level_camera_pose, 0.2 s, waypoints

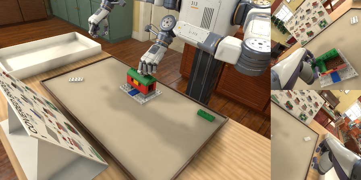R -175 338 916, 0 100 0, -77 0 -64, 8, tips 17 30 107, 18 63 108, 6 44 74, -10 41 66, -22 39 59. L 62 415 680, -2 100 -3, 69 4 72, 5, tips 18 -31 107, 19 -58 107, 7 -45 63, -10 -43 56, -22 -42 51. Base. Camera 519, 2 59 81, 100 -3 0
R456585479500600500423500436008t500500500i500500500m500500500r500500500l500500500 L515604420498600497569504572005t500500500i500500500m500500500r500500500l500500500 B500500500

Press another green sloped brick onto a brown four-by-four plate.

Rt500500501i499500500r500500499l500500499 L515604420498600497569503572005t500499499i500498501l501500500
